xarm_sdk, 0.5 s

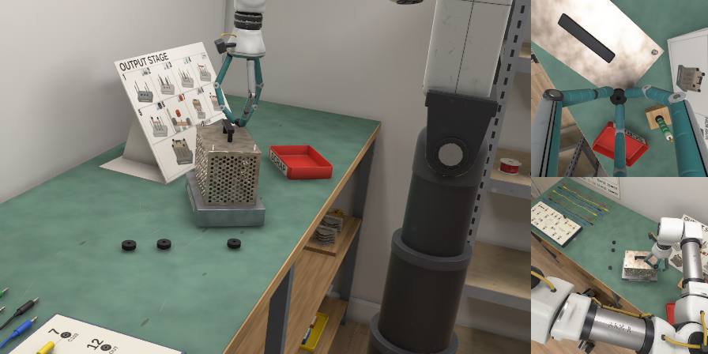R 459 -359 176, 0 0 -100, 64 -77 1, 19, tips 0 -17 197, 11 8 198, -14 9 198. Base. Camera 8 906 560, 27 -89 -36, -94 -32 9
arm.set_servo_cartesian([458.7, -358.6, 175.6, 179.7, -0.1, 39.7])
arm.set_gripper_position(90)
arm.move_thumb(0.0, -16.8, 197.3)
arm.move_index(10.8, 8.3, 197.7)
arm.move_middle(-14.0, 9.0, 197.7)
base.move(0.0, 0.0, 0.0)

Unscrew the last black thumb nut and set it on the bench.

arm.set_servo_cartesian([453.4, -358.4, 176.4, 180.0, 0.3, 88.2])
arm.set_gripper_position(68)
arm.move_thumb(0.0, -17.5, 197.1)
arm.move_index(11.8, 8.5, 197.7)
arm.move_middle(-15.1, 9.8, 197.8)
base.move(-0.1, -0.2, 0.0)
